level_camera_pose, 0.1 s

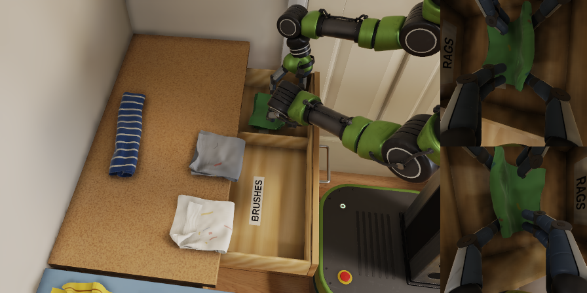R 163 1004 885, -38 87 -33, -93 -36 13, 26, tips 0 -22 146, 12 21 146, -12 21 146. L 151 1004 795, -24 82 52, 92 36 -13, 24, tips 0 22 145, 12 -20 146, -12 -20 146. Base. Camera 1697, -2 82 57, 100 3 0
R541751471462587467407464513026t500500500i500500500m500500500 L538751449476582552592536487024t500500500i500500500m500500500 B500500500

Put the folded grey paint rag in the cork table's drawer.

R541750471462587467407464513027 L538750449476582552592536487024
